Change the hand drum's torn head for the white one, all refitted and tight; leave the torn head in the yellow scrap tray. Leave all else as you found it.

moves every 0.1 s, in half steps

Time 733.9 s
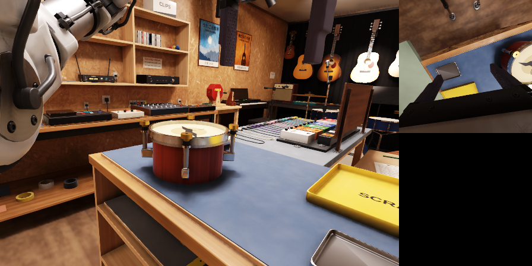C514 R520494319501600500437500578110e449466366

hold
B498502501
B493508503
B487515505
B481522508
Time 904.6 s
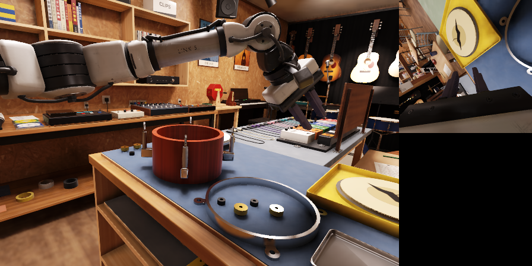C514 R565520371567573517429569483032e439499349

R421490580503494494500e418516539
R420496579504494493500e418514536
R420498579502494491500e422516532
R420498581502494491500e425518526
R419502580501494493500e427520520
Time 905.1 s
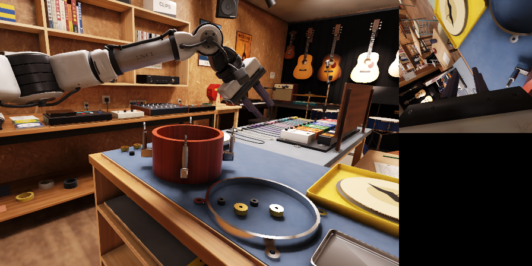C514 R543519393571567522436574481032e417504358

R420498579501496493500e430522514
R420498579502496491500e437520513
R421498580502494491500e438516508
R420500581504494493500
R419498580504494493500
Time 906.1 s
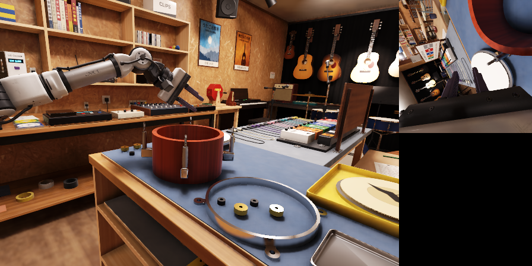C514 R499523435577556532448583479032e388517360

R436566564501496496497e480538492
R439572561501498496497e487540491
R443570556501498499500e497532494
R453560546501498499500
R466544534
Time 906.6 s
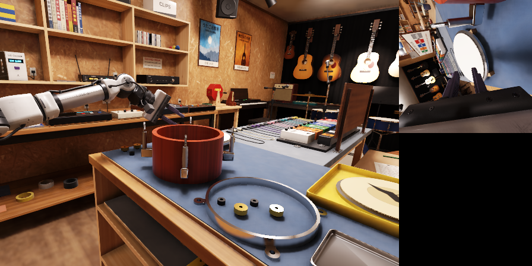C514 R483541450578553533451585479029e386526358

R481524518500498500500
hold
R500500500
hold
hold
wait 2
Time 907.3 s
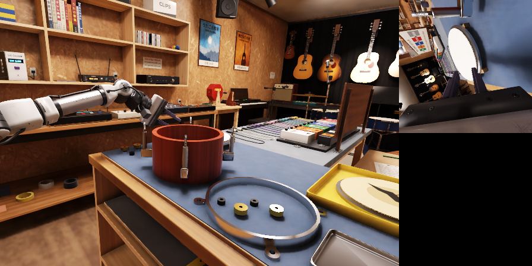C514 R481545453578553534451585479029e386527358

R504520498
R508540500
R511550499
R511548499
R513534501
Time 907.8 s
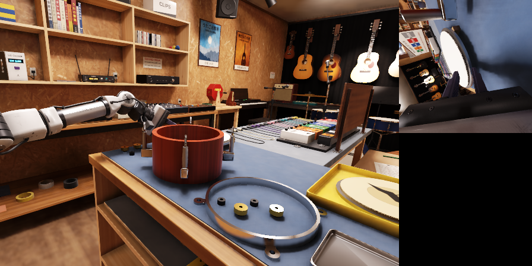C514 R483555452578553534451585479029e388532357

R517522505
R517512508
R515510508
R510506504
R504500501501500499500
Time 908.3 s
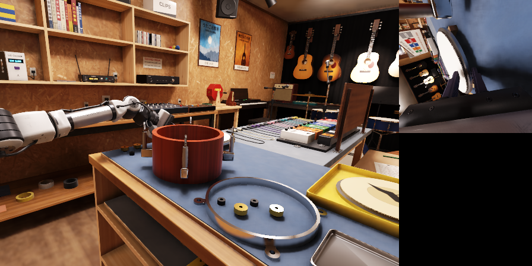C514 R487558454578553534451585479029e394532357

R500490500502500491500
R497480500502500483495e484512496
R499476501505498477500
R499474501506498473491
R500474500506500470500
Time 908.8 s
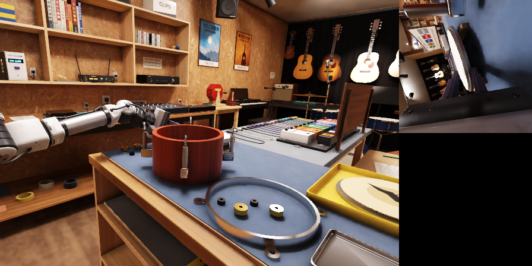C514 R487553454586536536468593482025e391537355

R499474501506498470489
R499478501505498474500
R499482501505498480482
R499490501
hold
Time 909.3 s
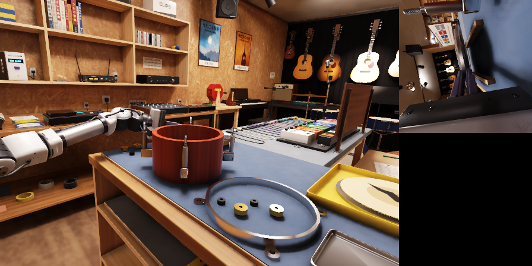C514 R486548454590520538485598485006e391544352

hold
hold
hold
R498476496510500498500
R494448492517502496500
R490422488515502492500
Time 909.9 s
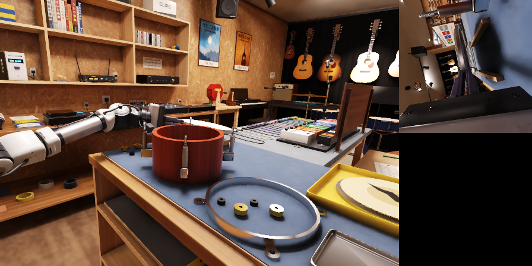C514 R486543453591517539486599491006e390544352

R485406484511504485500e475494501
R479402470509506481500e466502496
R472412450508506483500
R467444426505504488500
R460476407504504493500
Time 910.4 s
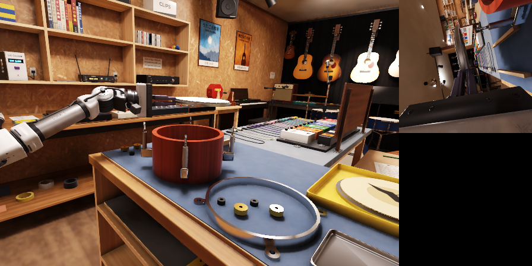C514 R478520440593502537498600500006e379548349

R460494396e430558447
R461500394501502496500e435552443
R464500394
R468502392500502497500
R478504391500500497500
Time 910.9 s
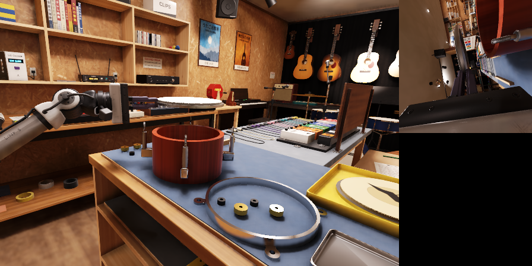C514 R469519411593499537501600501006e363563333

R491506391500498497500
R502510394500496500500e496554434
R511518402500494500500e510554436
R515526427500494500500e523550440
R516532455500496500500e526540451
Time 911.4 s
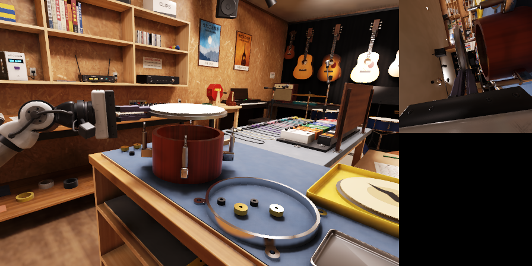C514 R470524387591498542501600501006e363578315

R512522478
hold
hold
hold
hold
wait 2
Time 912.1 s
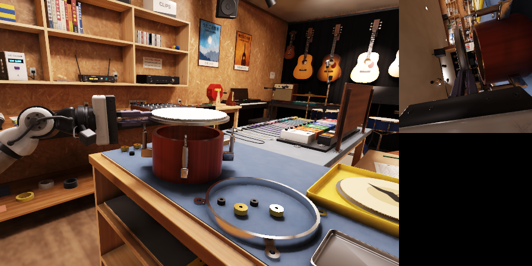C514 R471526386591499542501600501006e365580312

R504496501495500509500
R510494501490500520500
R511492502490500523500
R509494502492500520500
R506504503
